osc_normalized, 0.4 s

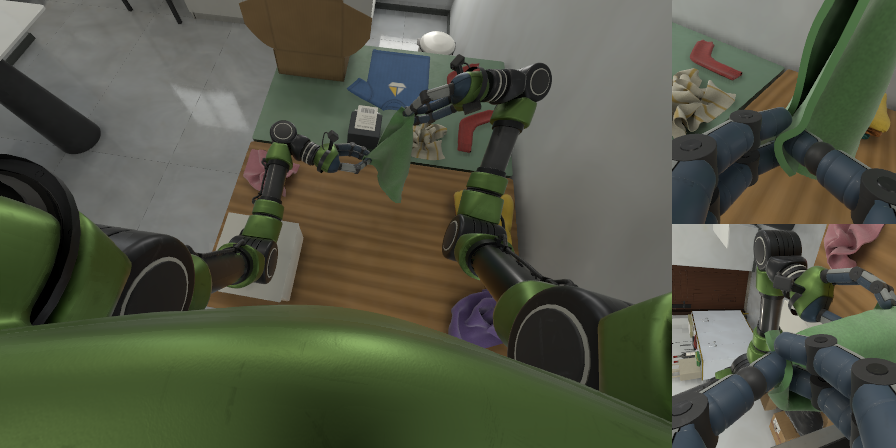R 550 -89 411, -18 87 -47, 31 -40 -86, 0, tips 0 -5 144, 12 3 146, -12 5 147. L 546 -9 227, 31 -92 -25, -93 -35 13, 0, tips 0 7 146, 12 -4 147, -12 -4 147. Base. Camera 90 8 871, 35 5 -93, 15 -99 0

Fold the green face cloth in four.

[-0.001, -0.052, -0.011, -0.003, 0.015, -0.117, 1.00, 0.000, 0.000, 0.000, 0.000, 0.000, 0.000, 0.000, 0.000, 0.000, 0.002, 0.008, 0.014, 0.052, -0.036, 0.032, 1.00, 0.000, 0.000, 0.000, 0.000, 0.000, 0.000, 0.000, 0.000, 0.000, 0.000, 0.000, 0.000]
